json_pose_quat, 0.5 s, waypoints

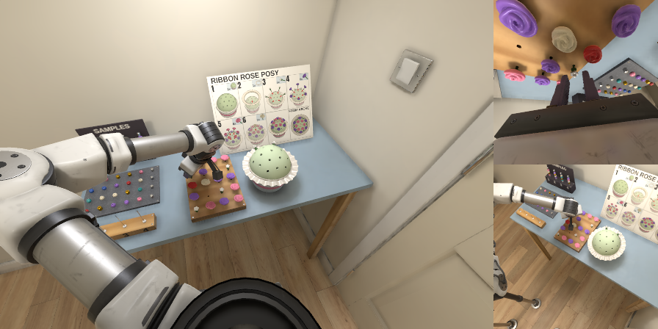R 732 190 838, 24 44 -87, -88 48 0, 26. Base. Camera 250 -1 1378, 69 -1 -72, -1 -100 0
{"arm": {"position": [0.732, 0.190, 0.838], "rotation": [0.220, -0.494, 0.831, 0.131], "gripper": 0.026}, "base": [0.000, 0.000, 0.000]}

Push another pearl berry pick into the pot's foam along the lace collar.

{"arm": {"position": [0.732, 0.190, 0.827], "rotation": [0.221, -0.494, 0.831, 0.131], "gripper": 0.012}}
